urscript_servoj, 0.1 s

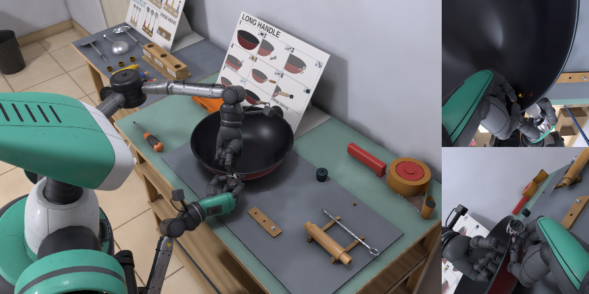R joints 19 6 -51 121 -47 -43 134, 499 127 85, 53 85 -3, 85 -53 -3, 0, tips 17 36 107, 19 54 109, 6 44 68, -10 42 60, -22 40 54. L joints 104 54 -83 94 119 -92 99, 496 132 88, -52 -77 -37, -17 -33 93, 0, tips 18 -36 106, 19 -55 107, 6 -44 64, -10 -41 57, -21 -40 52. Torso joints 110. Base. Camera 298 -659 952, 17 71 -68, 95 -30 -8
servoj([0.3384, 0.0962, -0.8927, 2.1155, -0.8145, -0.7565, 2.3429]) # right
rq_move(255) # right
set_thumb([0.017, 0.036, 0.107]) # right
set_index([0.019, 0.054, 0.109]) # right
set_middle([0.006, 0.044, 0.068]) # right
set_ring([-0.010, 0.042, 0.060]) # right
set_little([-0.022, 0.040, 0.054]) # right
servoj([1.8178, 0.9447, -1.4441, 1.6365, 2.0759, -1.6023, 1.7211]) # left
rq_move(255) # left
set_thumb([0.018, -0.036, 0.106]) # left
set_index([0.019, -0.055, 0.107]) # left
set_middle([0.006, -0.044, 0.064]) # left
set_ring([-0.010, -0.041, 0.057]) # left
set_little([-0.021, -0.040, 0.052]) # left
set_torso([0.110])
set_base([0.000, 0.000, 0.0000])

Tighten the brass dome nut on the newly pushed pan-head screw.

servoj([0.3399, 0.0952, -0.8927, 2.1162, -0.8121, -0.7593, 2.3403]) # right
set_thumb([0.018, 0.039, 0.105]) # right
set_index([0.019, 0.051, 0.107]) # right
servoj([1.7373, 1.0526, -1.3743, 1.7476, 2.0446, -1.4137, 1.4660]) # left
set_thumb([0.019, -0.045, 0.101]) # left
set_index([0.020, -0.048, 0.103]) # left
set_middle([0.006, -0.044, 0.063]) # left
set_ring([-0.010, -0.043, 0.056]) # left
set_base([0.000, 0.000, 0.0003])
